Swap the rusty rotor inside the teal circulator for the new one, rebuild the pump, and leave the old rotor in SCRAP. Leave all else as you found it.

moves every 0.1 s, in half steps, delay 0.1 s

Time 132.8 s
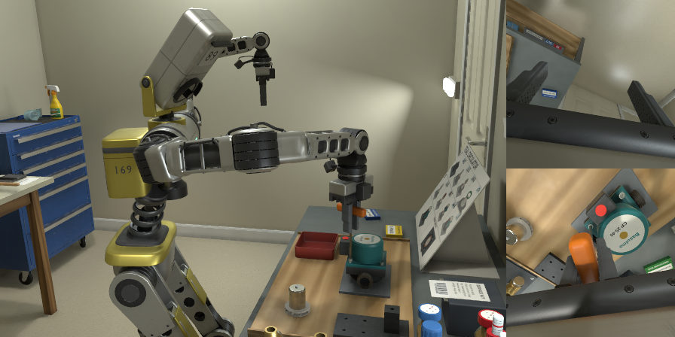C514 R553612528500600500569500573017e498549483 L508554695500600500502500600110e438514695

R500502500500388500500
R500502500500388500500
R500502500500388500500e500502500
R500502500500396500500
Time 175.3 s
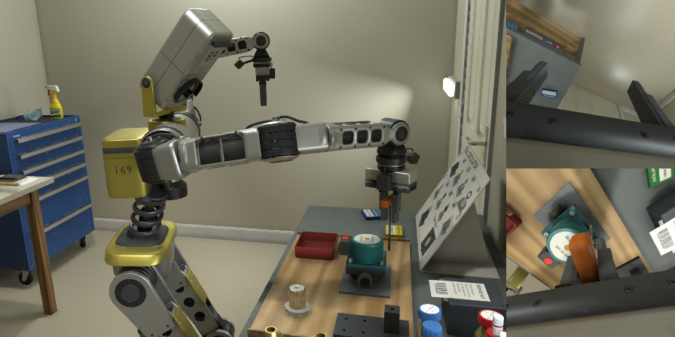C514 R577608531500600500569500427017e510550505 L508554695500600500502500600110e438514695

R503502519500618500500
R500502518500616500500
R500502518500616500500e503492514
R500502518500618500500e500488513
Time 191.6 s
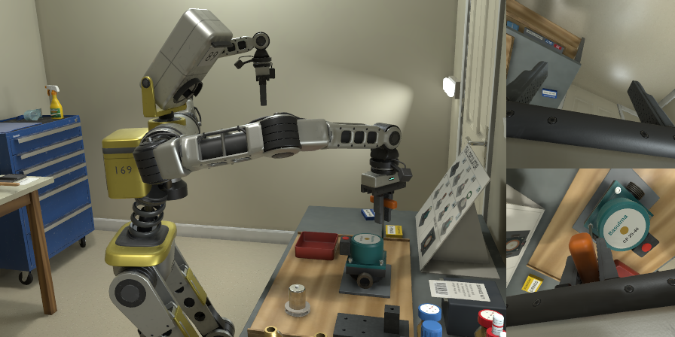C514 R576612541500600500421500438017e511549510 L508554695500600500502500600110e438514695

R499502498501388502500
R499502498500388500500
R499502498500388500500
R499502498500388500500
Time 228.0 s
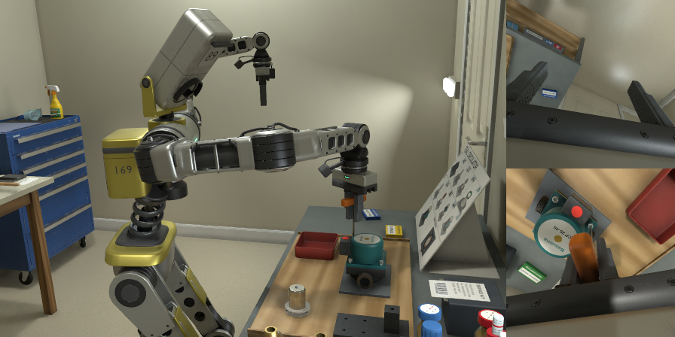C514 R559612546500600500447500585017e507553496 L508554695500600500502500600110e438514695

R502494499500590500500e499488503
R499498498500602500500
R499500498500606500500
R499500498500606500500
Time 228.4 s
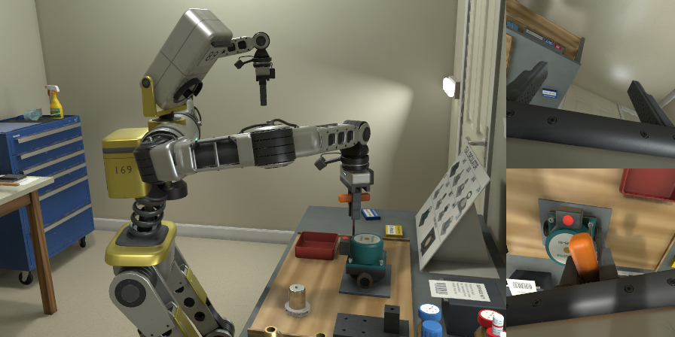C514 R559611546500600500503500600017e506551497 L508554695500600500502500600110e438514695

R500500500500606500500e499490503
R500500500500606500500
R499498498500604500500
R499500498500604500500
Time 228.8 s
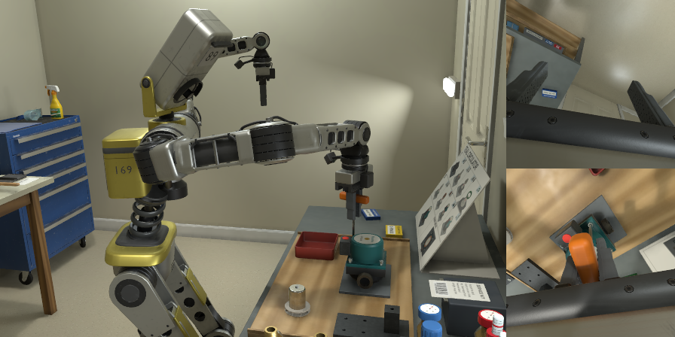C514 R559611545500600500573500569017e506549497 L508554695500600500502500600110e438514695

R497500499500606500500e498488501
R498500501500606500500
R498498501499604498500
R498500501499604498500
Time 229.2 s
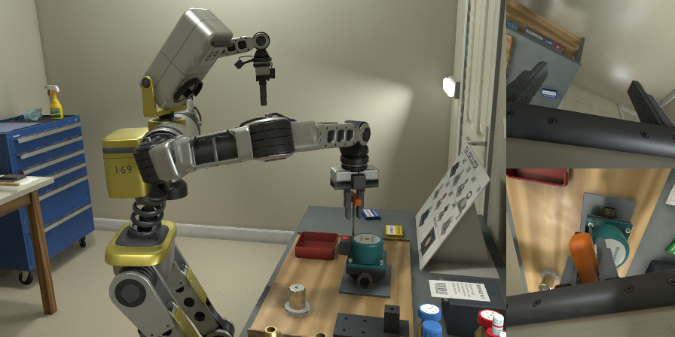C514 R559611545500600500600500499017e506547497 L508554695500600500502500600110e438513695

R498500501500606500500e497486504
R501500502500606500500
R501500502500606500500
R498500501500606500500
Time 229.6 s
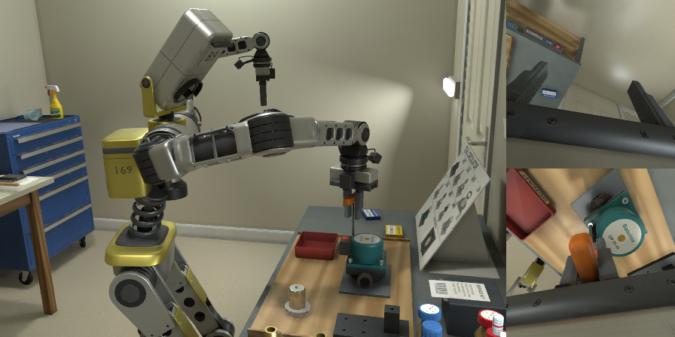C514 R558611545500600500571500429017e506545498 L508554695500600500502500600110e438514695

R498498501500606500500
R501498502500604500500
R501500502500604500500e498480510
R501500502500606500500
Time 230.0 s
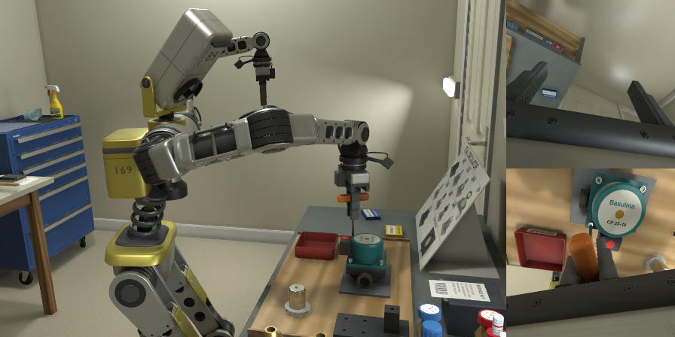C514 R558611546500600500501500400017e505543499 L508554695500600500502500600110e438514695

R501500502500606500500
R501500502500606500500
R500500500498606501500
R500500500498604501500
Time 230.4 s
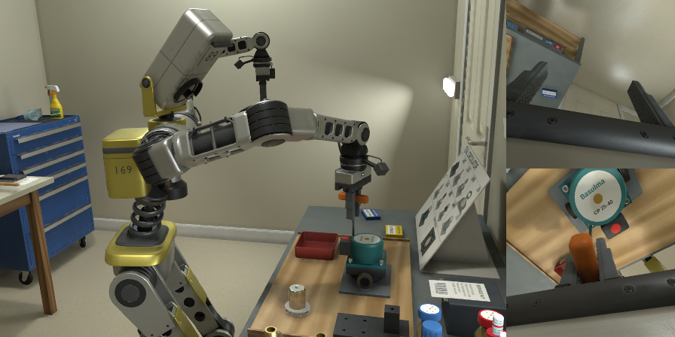C514 R559611546500600500431500428017e505539500 L508554695500600500502500600110e438514695

R502500499500600500500
R503506501500578500500
R500514500500552500500
R500512500500526500500
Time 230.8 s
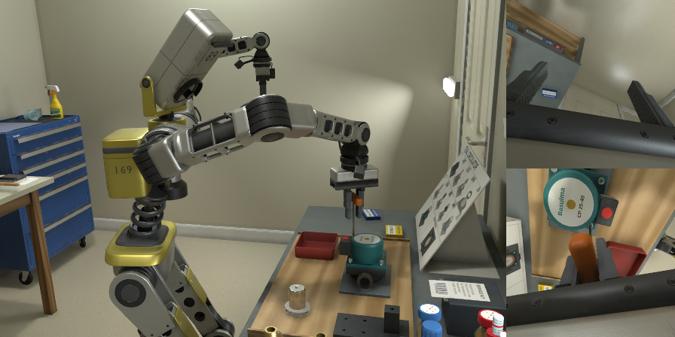C514 R559611546500600500401500489017e505537502 L508554695500600500502500600110e438514695

hold
hold
hold
R498502501500454500500
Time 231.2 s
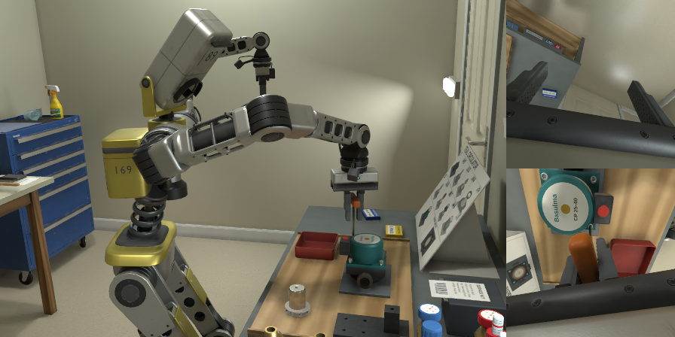C514 R559612546500600500400500501017e505538502 L508554695500600500502500600110e438514695

R498502501500408500500
R497502499500390500500e500510491
R497502499500388500500
R499502498500388500500
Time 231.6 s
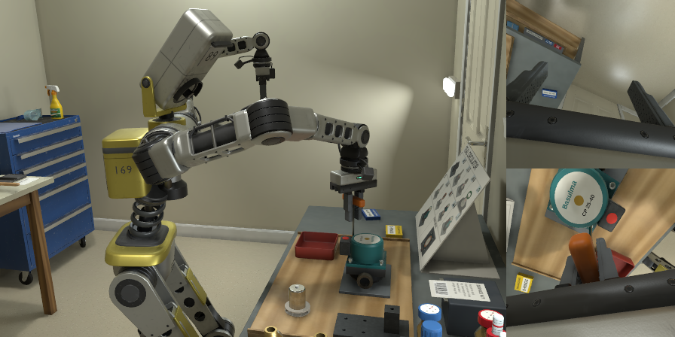C514 R559612546500600500413500451017e505539501 L508554695500600500502500600110e438514695

R499502498501388502500
R499502498501388502500
R499502498500388500500
R499502498500388500500
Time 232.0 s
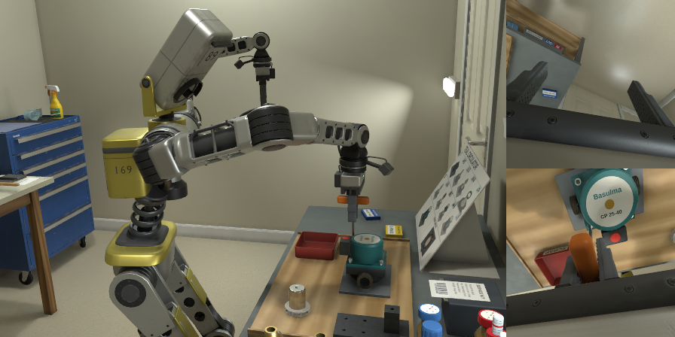C514 R558612546500600500477500403017e505543499 L508554695500600500502500600110e438514695

R501502497500388500500e499508494
R501502497501390502500
R501502497500390500500
R502502499500388500500
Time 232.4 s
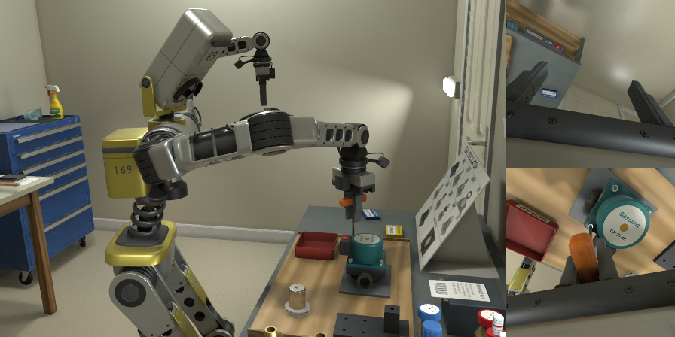C514 R558612546500600500555500416017e506545498 L508554695500600500502500600110e438514695

R502502499500388500500
R502502499500388500500
R502502499500388500500
R502502499500388500500e503506501
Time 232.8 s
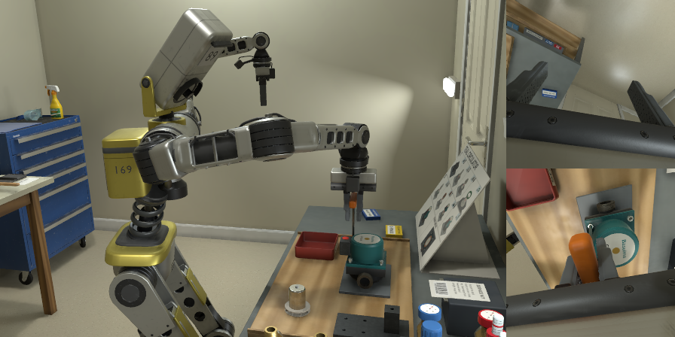C514 R559612545500600500599500483017e506548497 L508554695500600500502500600110e438514695

R502502499500390500500
R502502499500390500500
R503502501500388500500
R501502502500388500500
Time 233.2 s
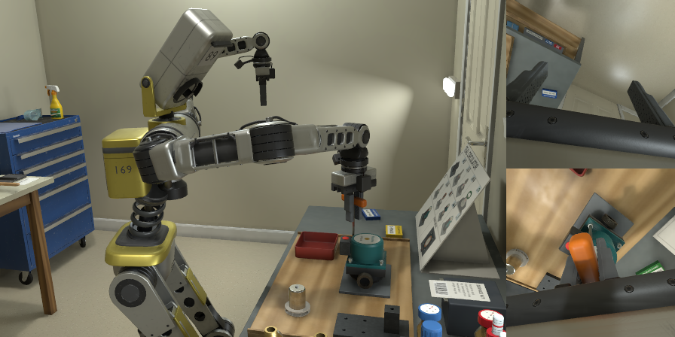C514 R559612545500600500580500560017e506550497 L508554695500600500502500600110e438514695

R501502502500388500500
R501502502500388500500e500502500
R501502502501388502500
R501502502500390500500
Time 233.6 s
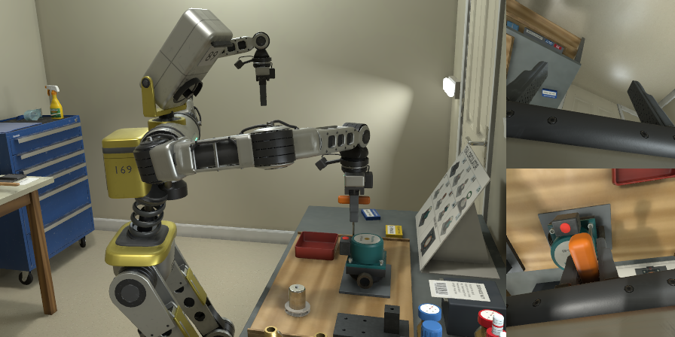C514 R559612546500600500510500599017e506551496 L508554695500600500502500600110e438514695

R500502500500396500500
R500502500500434500500
R500502500500476500500
R500502500500496500500
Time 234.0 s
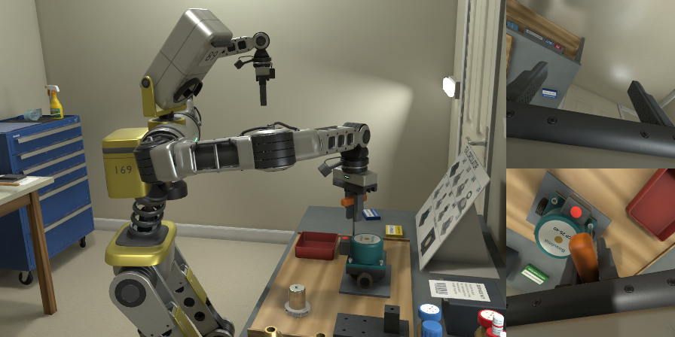C514 R559612546500600500445500583017e507553496 L508554695500600500502500600110e438514695

hold
hold
R500494500500516500500
R500488500500538500500
